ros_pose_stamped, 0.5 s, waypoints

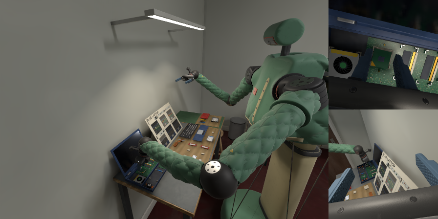R 636 -442 474, 62 77 -14, 78 -63 2, 110. L 887 196 43, 27 -10 -96, -33 -94 0, 38. Base. Camera 584 939 771, 15 -91 -38, -99 -14 -6
right_pose: {position: {x: 0.6356, y: -0.4421, z: 0.4740}, orientation: {x: -0.679, y: -0.332, z: -0.594, w: 0.275}}
right_gripper: {position: 0.1100}
left_pose: {position: {x: 0.8875, y: 0.1958, z: 0.0426}, orientation: {x: 0.975, y: -0.167, z: 0.145, w: 0.027}}
left_gripper: {position: 0.0379}
base: {forward: 0.0000, left: 0.0000, turn_left: 0.000}

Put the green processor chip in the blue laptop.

right_pose: {position: {x: 0.6353, y: -0.4420, z: 0.4741}, orientation: {x: -0.679, y: -0.332, z: -0.594, w: 0.275}}
left_pose: {position: {x: 0.8865, y: 0.1973, z: 0.0267}, orientation: {x: 0.975, y: -0.167, z: 0.145, w: 0.027}}
left_gripper: {position: 0.0000}
base: {forward: 0.0001, left: 0.0000, turn_left: 0.000}
